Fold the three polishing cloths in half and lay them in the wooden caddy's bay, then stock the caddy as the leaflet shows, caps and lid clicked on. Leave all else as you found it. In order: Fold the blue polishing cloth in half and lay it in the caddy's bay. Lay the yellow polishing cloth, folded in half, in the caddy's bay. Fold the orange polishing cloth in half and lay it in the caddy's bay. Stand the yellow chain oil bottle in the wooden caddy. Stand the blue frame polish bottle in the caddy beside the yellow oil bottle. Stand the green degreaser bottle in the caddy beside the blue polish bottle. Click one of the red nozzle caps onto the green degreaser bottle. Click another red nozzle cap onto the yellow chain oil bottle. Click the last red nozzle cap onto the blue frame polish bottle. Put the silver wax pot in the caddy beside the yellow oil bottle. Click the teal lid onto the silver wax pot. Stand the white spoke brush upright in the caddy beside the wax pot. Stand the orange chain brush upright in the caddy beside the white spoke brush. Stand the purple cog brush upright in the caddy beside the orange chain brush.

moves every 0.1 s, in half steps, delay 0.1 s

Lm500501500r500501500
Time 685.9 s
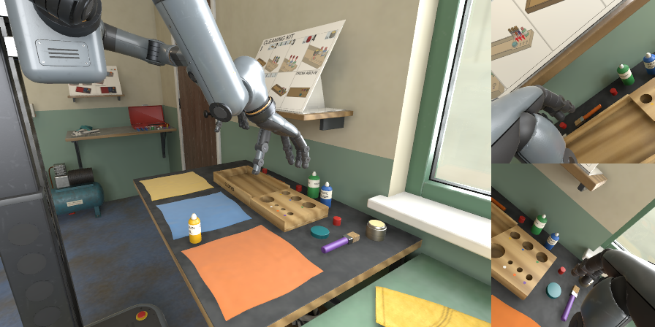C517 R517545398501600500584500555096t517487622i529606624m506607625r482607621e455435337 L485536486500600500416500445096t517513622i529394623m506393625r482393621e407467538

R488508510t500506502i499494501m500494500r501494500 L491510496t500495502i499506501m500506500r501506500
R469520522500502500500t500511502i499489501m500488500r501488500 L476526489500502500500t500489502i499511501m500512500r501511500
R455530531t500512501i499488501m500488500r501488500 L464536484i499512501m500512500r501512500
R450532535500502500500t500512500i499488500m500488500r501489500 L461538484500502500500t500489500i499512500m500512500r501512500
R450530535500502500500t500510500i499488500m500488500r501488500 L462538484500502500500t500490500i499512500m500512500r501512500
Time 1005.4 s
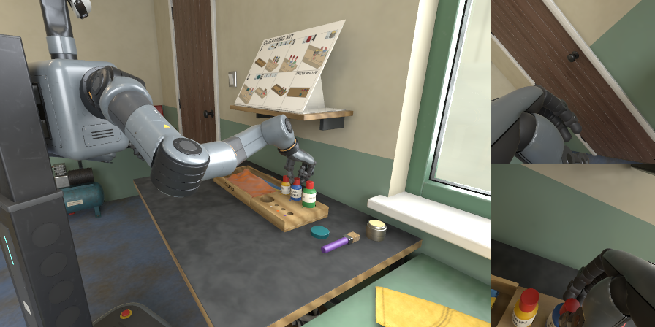C517 R541576456493597521595499533014t517530624i525560625m506560624r486542556e468535364 L375579556512586549479550416025t517474623i525433624m506433624r486433621e276546494

R500492500
hold
hold
hold
hold
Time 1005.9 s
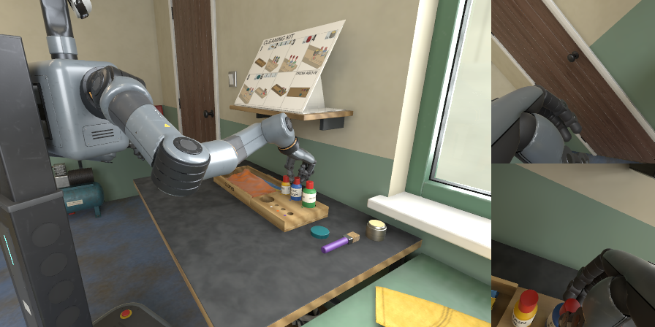C517 R541575456493597521595500533014t517530624i525560625m506560624r486542556e468535364 L375579556512586549479550416025t517474623i525433624m506433624r486433621e276546494

R498498500
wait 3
R500502500
R500504500
R500506500
R500506500
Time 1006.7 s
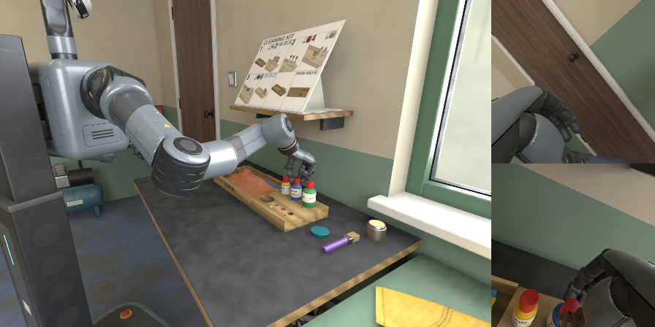C517 R541575456493597521595500533014t517530624i525560625m506560624r486542556e468535364 L375579556512586549479550416025t517474623i525433624m506433624r486433621e276546494

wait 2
Rt503517495i499491497m500493497
Rt500499500i500499500m500499500
Ri500501500m500501500
Rt500499500i500501500m500502500
Rt500499500i500502500m500502500
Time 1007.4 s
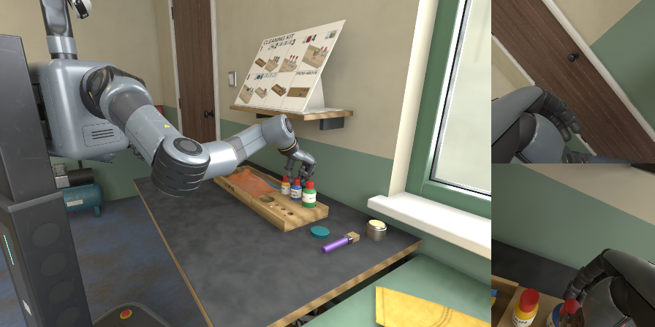C517 R541575456493597521595500533017t517528624i525561626m506561625r486542556e468535364 L375579556512586549479550416025t517474623i525433624m506433624r486433621e276546494

Rt500498500i500502500m500503500
Rt500492500i501510499m500509500r500499504
Rt500491500i501512499m500511500r500498506
Rt500494500i501509499m500508500r500498507
Ri500503500r500499506
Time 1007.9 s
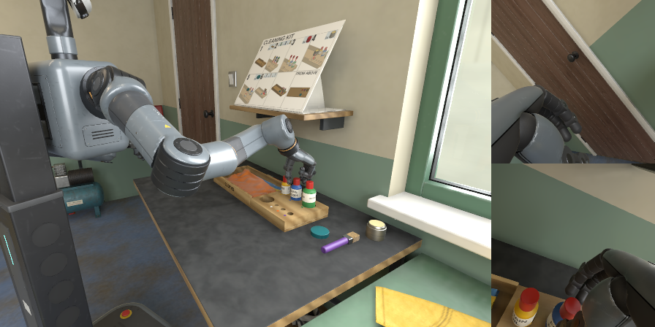C517 R541576456493598521595500533036t517520624i526573625m506572625r487541561e468535364 L375579556512586549479550416025t517474623i525433624m506433624r486433621e276546494

Rr500500504
hold
Rt500501500r500500501
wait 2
R498486498505500497500t500495500i500505500m500505500
R496474497508500493500t500489500i501511500m500511500
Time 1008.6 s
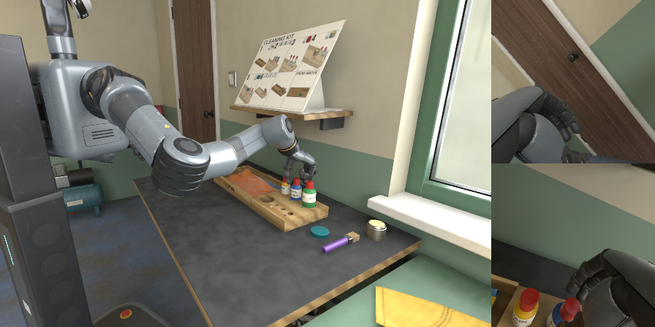C517 R541576456493597521595500533038t517520624i526574625m506574625r487540566e468535364 L375579556512586549479550416025t517474623i525433624m506433624r486433621e276546494

R493472492508500491500t500488500i501512500m500512500
R492474488508500491500
R487480475506504493500
R481486461503510495500
R480490451501514494500e453502470
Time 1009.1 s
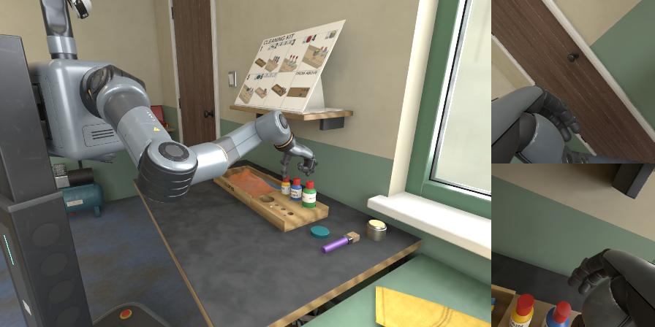C517 R539569453500596528595491531062t516508624i527586625m506586625r487540566e461536360 L375579556512586549479550416025t517474623i525433624m506433624r486433621e276546494

R485492446499514494500
R502496443496518497500
R522502441496522501500
R539504441495524503500
R548506436493524505500
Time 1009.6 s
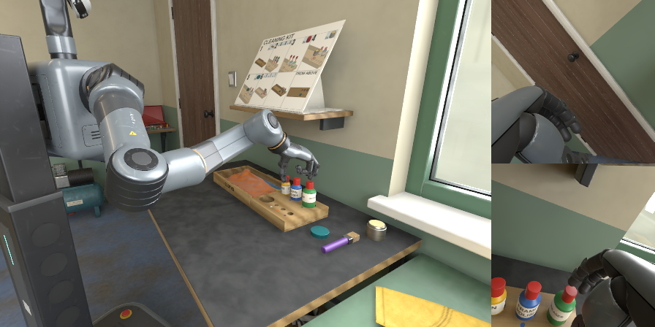C517 R538567438508596526598488516063t516507624i527587625m506587625r487540566e451537354 L375579556512586549479550416025t517474623i525433624m506433624r486433621e276546494

R548504436493524505500e510490500
R548504438493526503500e514490503
R549506443493526503500
R553508452493526503500
R558512465491528504500 L500500500
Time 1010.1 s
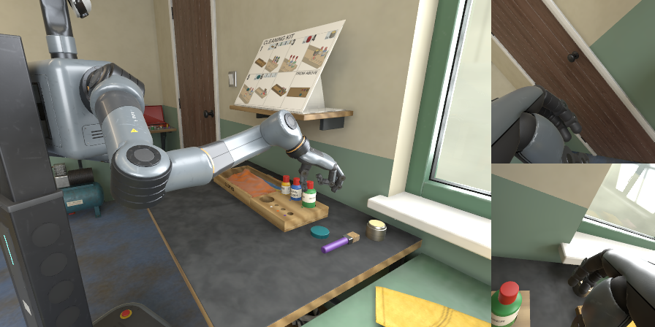C517 R552569421509598519599492492063t516507624i527587625m506587625r487540566e454536354 L375579555512586549479550416025t517474623i525433624m506433624r486433621e276545494

R560516478491530506500
R560520486492530507500
R560520488492530507500e557492542
R562518488492532507500e558490547
R562518488493530505500e554492552
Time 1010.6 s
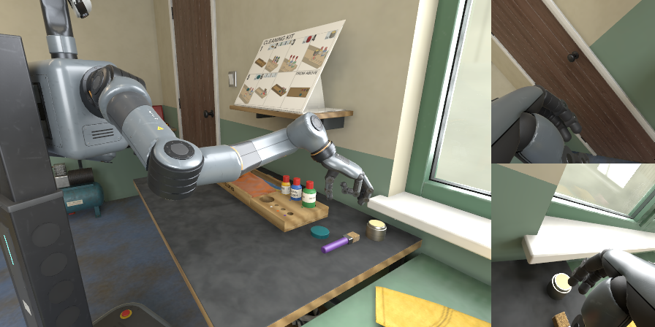C517 R568573414507599509594497465063t516507624i527587625m506587625r487540566e467535364 L375579555512586549479550416025t517474623i525433624m506433624r486433621e276545494

R561520490493530505500
R557520491493530505500
R546522493495522505500
R535524497495512503500
R527528499495508503500
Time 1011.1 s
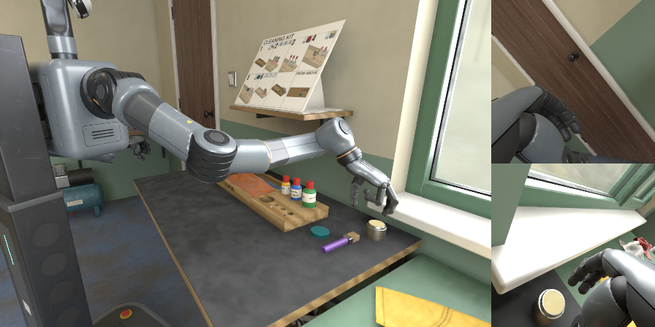C517 R584579410502600502581499441063t516507624i527587625m506587625r487540566e481534380 L375579556512586549479550416025t517474623i525433624m506433624r486433621e276545494

R522528503497506504500
R514518503
hold
hold
hold
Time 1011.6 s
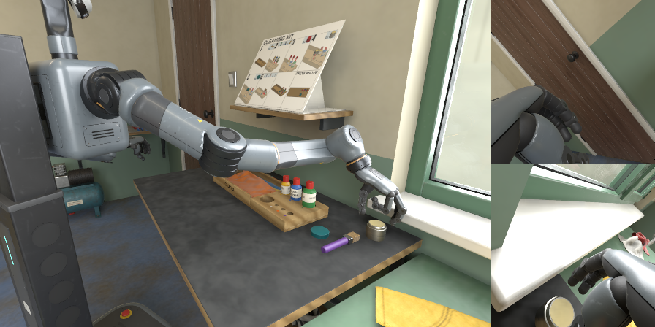C517 R589584410500600500578500438063t516507624i527587625m506587625r487540566e485534388 L375579556512586549479550416025t517474623i525433624m506433624r486433621e276545494

R500514500500502500500
R502526500
R502530500
R500526498
R500520498
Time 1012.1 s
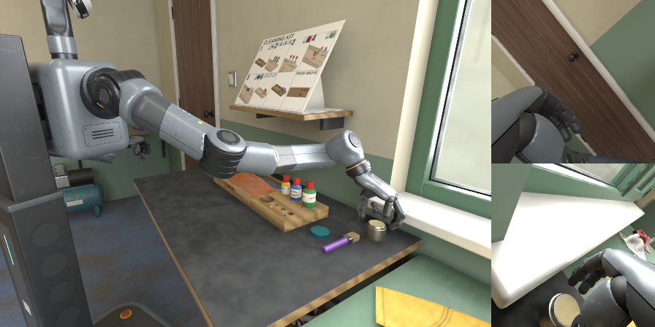C517 R589589410500600500578500437063t516507624i527587625m506587625r487540566e485536390 L375579556512586549479550416025t517474623i525433624m506433624r486433621e276545494

R500514500500500498500
R500512502
R500510500
R500504500
hold
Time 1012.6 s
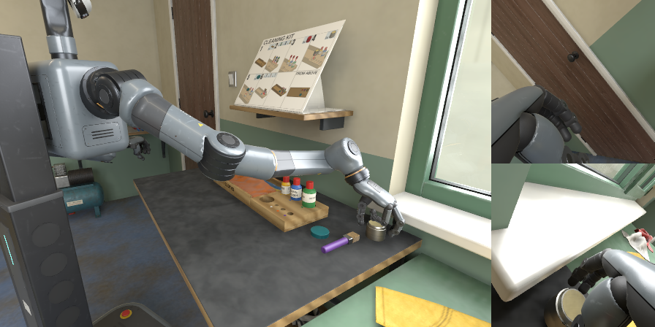C517 R589593410500600500578500437063t516507624i527587625m506587625r487540566e484538391 L375579556512586549479550416025t517474623i525433624m506433624r486433621e276545494

hold
hold
Rt500504500i500495500m500495500
hold
Rt500504500i500495500m500495500
Rt500504500i500495500m500495500
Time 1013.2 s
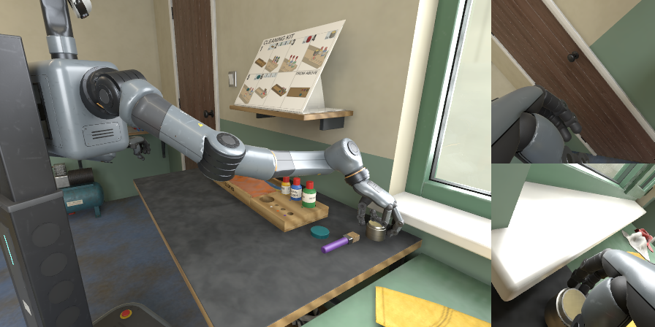C517 R589593410501600500578500437056t516510624i527582625m506582625r487540566e484538391 L375579555512586549479550416025t517474623i525433624m506433624r486433621e276545494

Ri500495500m500495500
Rt500503500i500495500m500495500
Rt500504500i500495500m500495500
R500500500t500504500i500495500m500495500
Rt500503500i500498500m500499500
Rt501510498i500496499m500496498r500500498
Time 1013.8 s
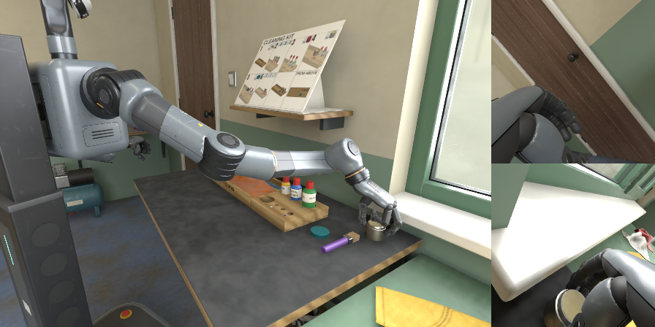C517 R589593410501600500578500437045t516514624i526575625m506575625r487540566e484538391 L375579555512586549479550416025t517474623i525433624m506433624r486433621e276545494

Rt501517497i499493498m500493497r500500497
Rt501519497i499491499m500492498
Rt501519497i499490499m500490498r500500497
Rr500500497
hold
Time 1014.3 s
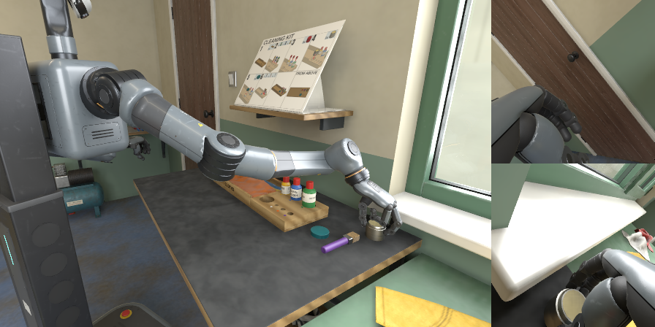C517 R589593410501600500578500437043t516516623i526575625m506575625r487540562e484538391 L375579555512586549479550416025t517474623i525433624m506433624r486433621e276545494

Rt502519497i499490498r500500497
hold
R498492500
R496480499r500501498
R490470500500498500500
R479470502500494500500
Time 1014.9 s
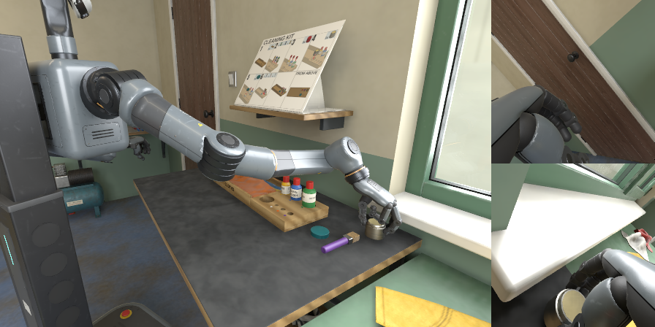C517 R588591410501600500578500437043t516516624i526575625m506575625r487540559e484537390 L375579556512586549479550416025t517474623i525433624m506433624r486433621e276545494

R464472505500488502500r500501499e484490452
R451474508500482502500
R443476511500476500500
R434478513500474502500
R432480514500474502500
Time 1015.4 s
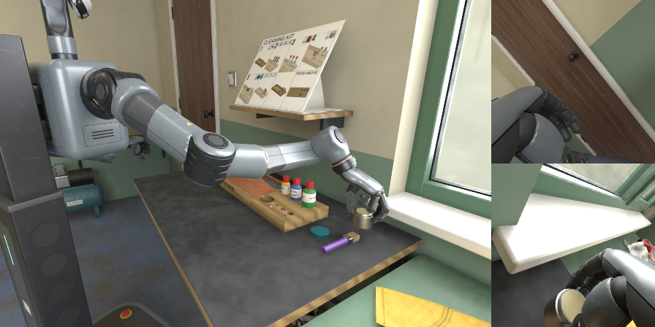C517 R578584412501600500586499448043t516516624i526575625m506575625r487542557e478535376 L375579555512586549479550416025t517474623i525433624m506433624r486433621e276546494

R431484516502474502500
R429490518502470502500
R426494519500468502500e455490452
R425496519500468500500e456488454
R424498521502466500500
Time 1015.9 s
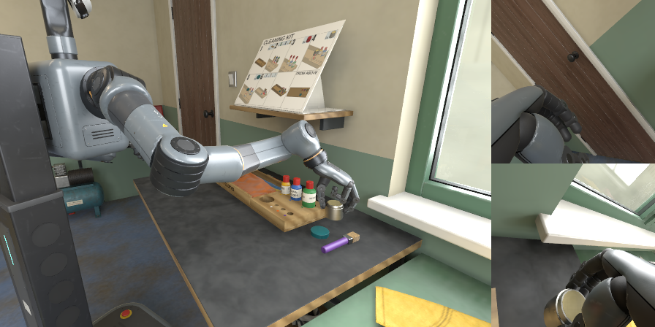C517 R559580416500600499596500473043t516516624i526575625m506575625r487542557e466534362 L375579556512586549479550416025t517474623i525433624m506433624r486433621e276545494

R426500521500466502500
R430500524500466502500
R437500530502470502500
R446500536502476500500
R453500541500480500500e495492495
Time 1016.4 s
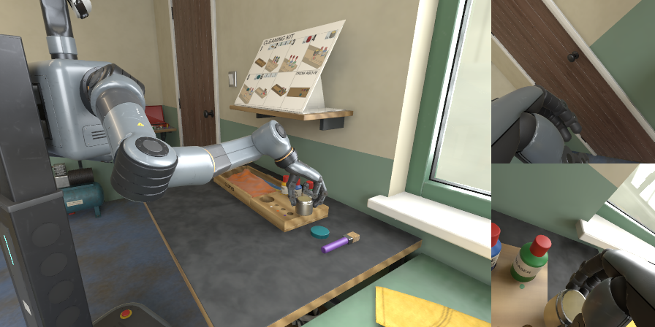C517 R539580423500600500600500504042t516516624i526575625m506574625r487542557e455532353 L375579555512586549479550416025t517474623i525433624m506433624r486433621e276546494

R460502547500482502500e506492499
R463502550500482502500e511496504
R465502550500482500500e511500506
R464502548500482500500e511500506
R464502548502482500500e514500509
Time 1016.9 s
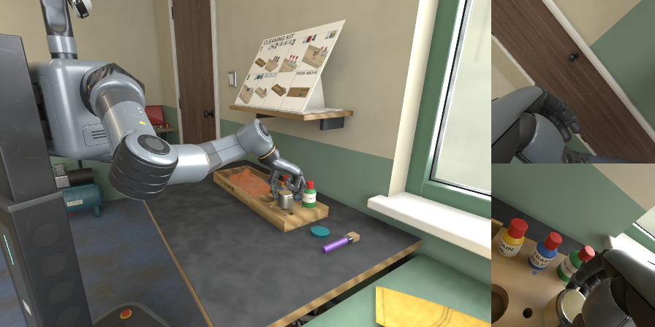C517 R528581436500600499598500522042t516516624i526575625m506574625r487542557e456531353 L375579556512586549479550416025t517474623i525433624m506433624r486433621e276545494

R471500539502488500500
hold
R497500504500498502500
hold
hold
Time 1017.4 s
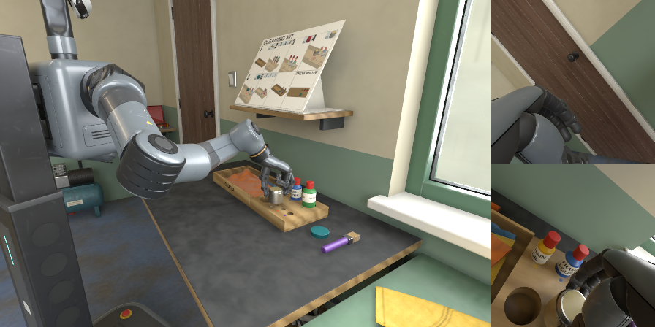C517 R522581444500600500595500531042t516516624i526575625m506574625r487542557e458531354 L375579556512586549479550416025t517474623i525433624m506433624r486433621e276546494

R491500514
R481500531
R477500540
R476504538
R479506530
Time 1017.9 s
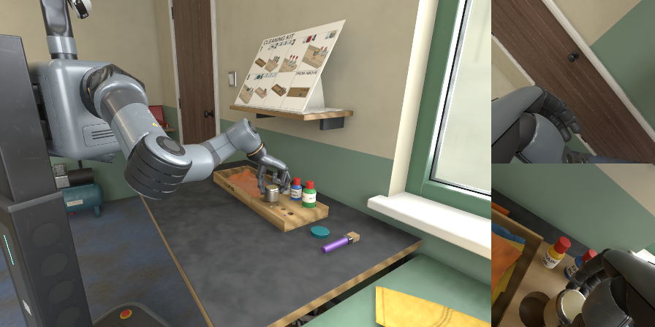C517 R519581449500600499595500531042t516516624i526575625m506574625r487542557e461533357 L375579555512586549479550416025t517474623i525433624m506433624r486433621e276546494

R485504521
R491504514
R496504507
hold
R500500500
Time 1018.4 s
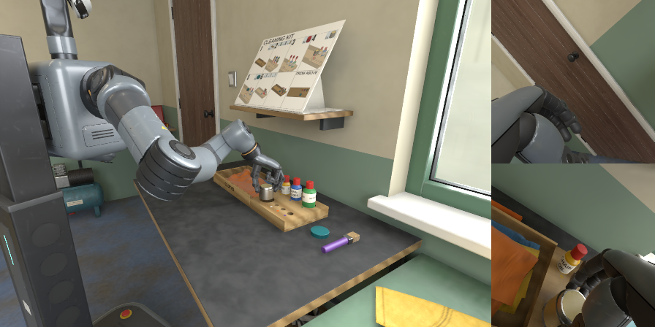C517 R516583455500600499595500531042t516516624i526575625m506574625r487542557e463535360 L375579556512586549479550416025t517474623i525433624m506433624r486433621e276546494

hold
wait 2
R500502500
hold
R500502502
R500504502
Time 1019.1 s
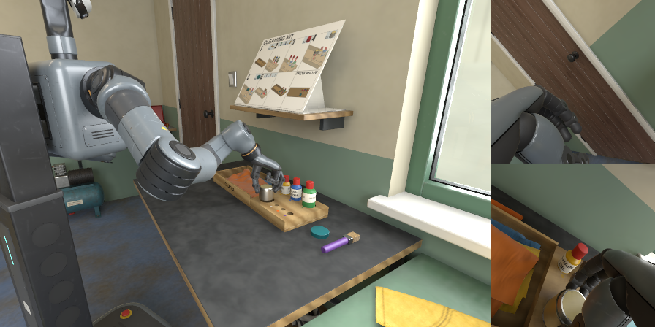C517 R516583455500600500595500531042t516516624i526575625m506574625r487542557e463535360 L375579555512586549479550416025t517474623i525433624m506433624r486433621e276546494

R500504500
R500504500
R498504500
R498504500
R500504500
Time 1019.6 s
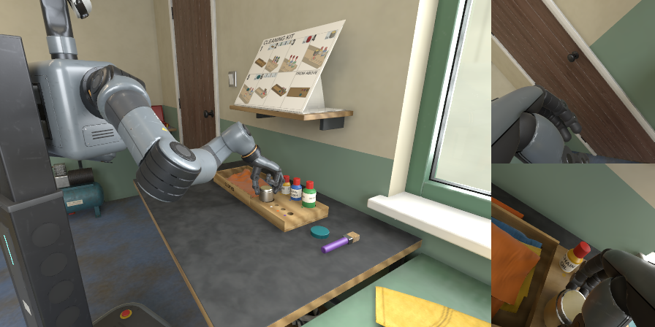C517 R516585455500600500595500531042t516516624i526575625m506574625r487542557e463536361 L375579555512586549479550416025t517474623i525433624m506433624r486433621e276546494

R500506500
R498510500
R500498500
hold
hold
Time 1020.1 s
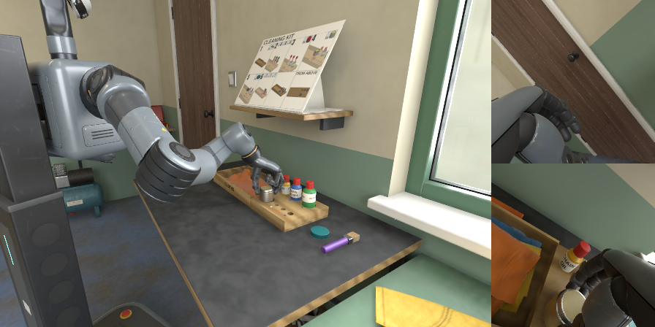C517 R516585455500600500595500531043t516516624i526575625m506575625r487542557e463536361 L375579555512586549479550416025t517474623i525433624m506433624r486433621e276546494

hold
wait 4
R500498498
R502498498
R502500498
hold
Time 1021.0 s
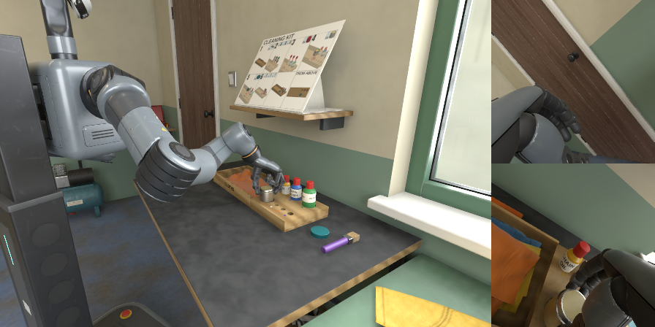C517 R516585455500600500595500531043t516516624i526575625m506575625r487542557e463536361 L375579555512586549479550416025t517474623i525433624m506433624r486433621e276546494

R500502500
R500504500
R500504500
R500504500
R500504500
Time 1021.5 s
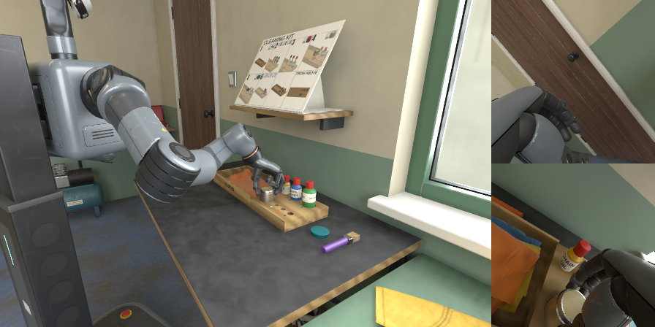C517 R516586455500600500595500531043t516516624i526575625m506575625r487542557e463536361 L375579556512586549479550416025t517474623i525433624m506433624r486433621e276546494

R498504500
R498504500
R500506500
R500506500
R500506500
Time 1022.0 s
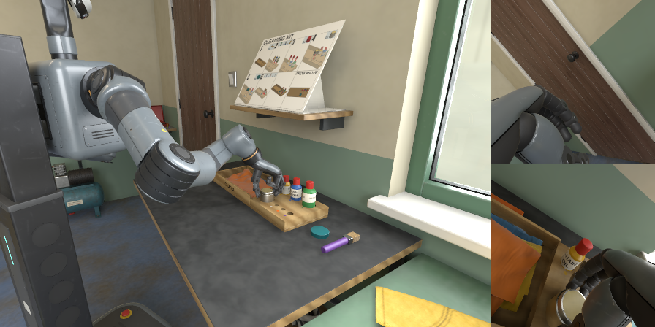C517 R516587455500600500595500531043t516516624i526575625m506575625r487542557e463537361 L375579556512586549479550416025t517474623i525433624m506433624r486433621e276546494

R500506500
R500506500
R498506500
R498504500
R500504500
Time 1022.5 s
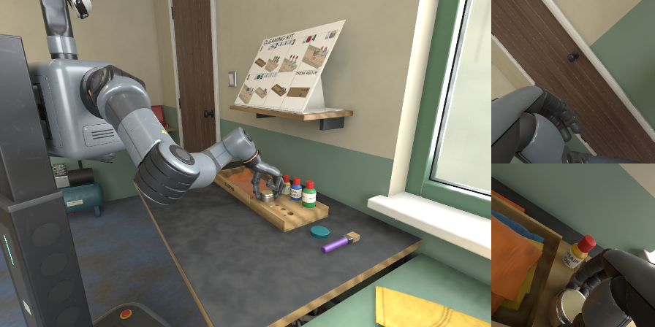C517 R516589455500600500595500531043t516516624i526575625m506575625r487542557e462537361 L375579556512586549479550416025t517474623i525433624m506433624r486433621e276546494

R500504500
hold
R500502500
R500504500
R500500500
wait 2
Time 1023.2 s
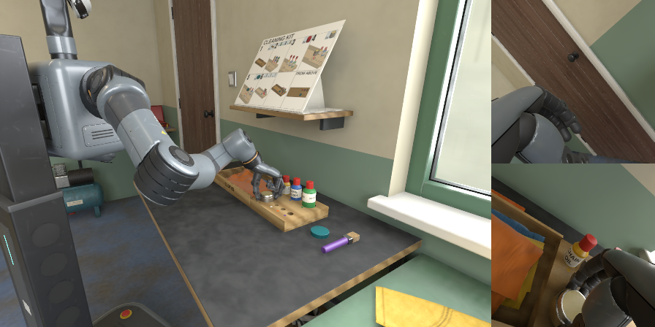C517 R516590455500600500595500531043t516516624i526575625m506574625r487542557e462538361 L375579555512586549479550416025t517474623i525433624m506433624r486433621e276546494

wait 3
Rt502515498i500492499m500493498r500501500
Rt501506500i500497500m500497500
R500498500t500499500i500501500m500501500r500499500
Ri500501500r500499500
Rt500499500i500502500m500502500
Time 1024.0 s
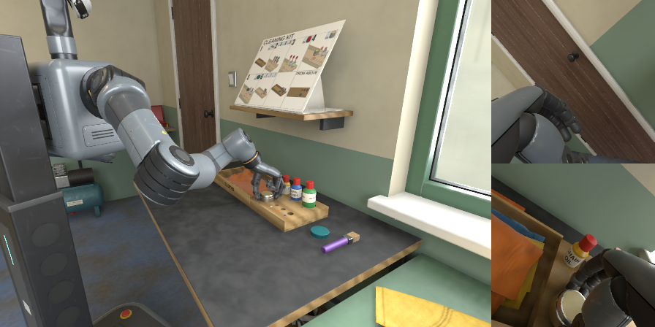C517 R516590455500600500595500531046t517514624i526576625m506576625r487542557e462538361 L375579555512586549479550416025t517474623i525433624m506433624r486433621e276546494

Rt500498500i500502500m500502500
Rt500495500i501506500m500506500r500500501
Rt500493500i501509500m500509500r500499505
Rt500495500r500499505
Rr500499506
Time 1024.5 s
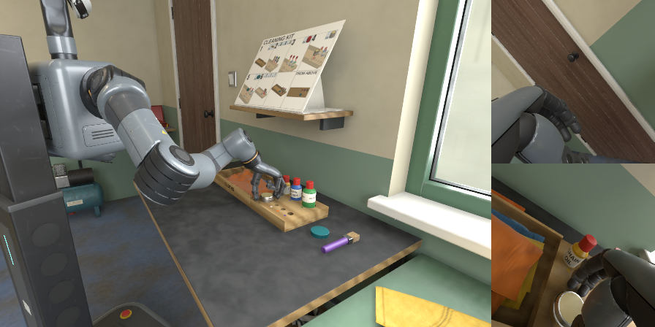C517 R516589455500600500595500531059t516508624i527584625m506583625r487541560e462538361 L375579555512586549479550416025t517474623i525433624m506433624r486433621e276546494

Rr500500505
Rr500500504
hold
Rt500501500
Rr500500501
Rt500499500i500501500m500502500
R500490498
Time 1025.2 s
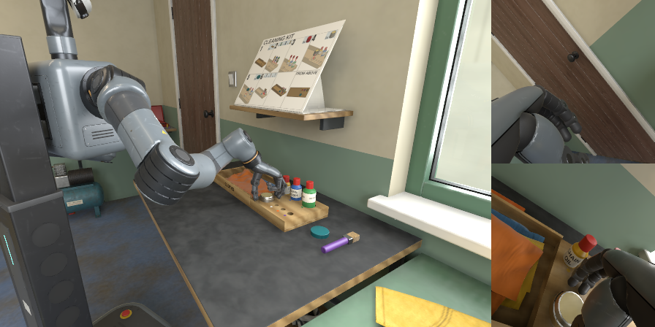C517 R516589455500600500595500531062t516507624i527586625m506586625r487540567e462538361 L375579555512586549479550416025t517474623i525433624m506433624r486433621e276546494

R500476498t500499500
R501472494
R507476485
R516482473
R525486460
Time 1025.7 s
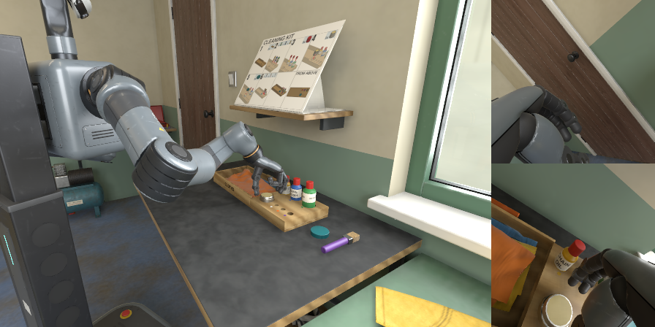C517 R517584453500600500595500531064t516506624i527587625m506587625r487541567e462536360 L375579556512586549479550416025t517474623i525433624m506433624r486433621e276546494

R531492449
R536494444500500498500
R540498443e477480475
R543502442500500500500
R545504442
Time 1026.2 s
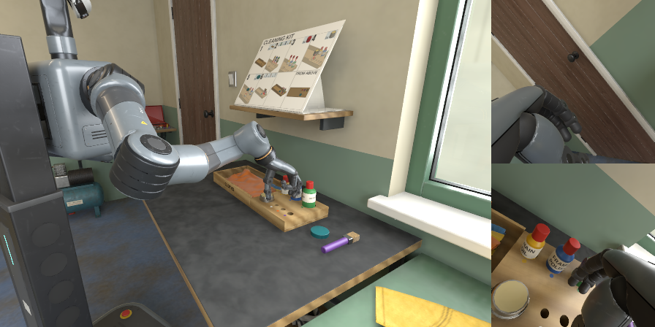C517 R527582438500600500595500531064t516506624i527587625m506588625r487541567e456531353 L375579555512586549479550416025t517474623i525433624m506433624r486433621e276546494

R545506442
R544506444
R544506446
R540510453
R538516463e504492499
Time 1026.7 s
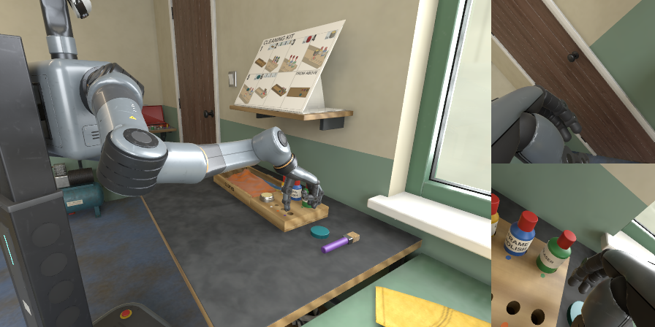C517 R539584423500600500595500531065t516506624i527587625m506588625r487541567e452528350 L375579555512586549479550416025t517474623i525433624m506433624r486433621e276545494

R537520471e510494502
R534522476e511502506
R533522480e511506508
R531520480e512502509
R519514486e507500504
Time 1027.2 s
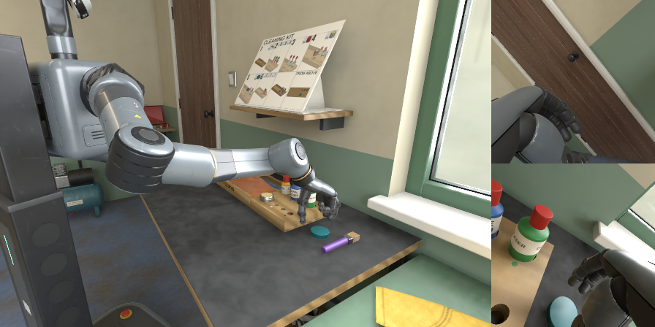C517 R549589415500600500595500531065t516506624i527587625m506588625r487541567e455528351 L375579556512586549479550416025t517474623i525433624m506433624r486433621e276546494

hold
hold
hold
R500512502
R502524502
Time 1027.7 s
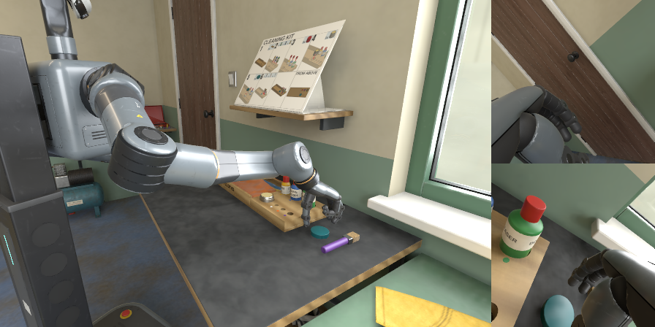C517 R550591414500600500595500531065t516506624i527587625m506588625r487541567e456528351 L375579556512586549479550416025t517474623i525433624m506433624r486433621e276546494

R504528503
R504526503
R502516502
hold
hold
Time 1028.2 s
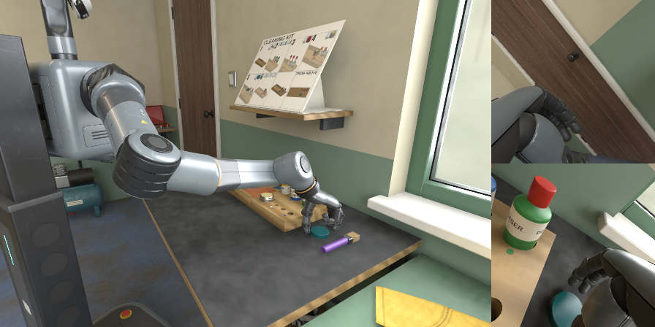C517 R551597415500600500595500531065t516506624i527587625m506588625r487541567e457531353 L375579555512586549479550416025t517474623i525433624m506433624r486433621e276546494

hold
R500502500t501501500m500499500
R500504500t501507500i500497500m500496499r500500499
R500506500t500501500i500499500m500499500r500499500
R500506500t500508500i500496500m500496500r500500498
R500504500t500498500i500500499m500500501r500500501
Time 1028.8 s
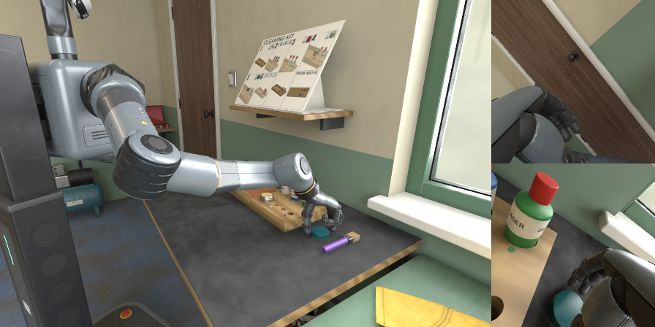C517 R551598415500600500595500531059t517510624i527585625m506585624r487540566e457531353 L375579555512586549479550416025t517474623i525433624m506433624r486433621e276546494

R500502500i500501500r500500501
R500502500m500501500r500500501
R500502500
R500502500
Ri500499500
Rm500501500
hold
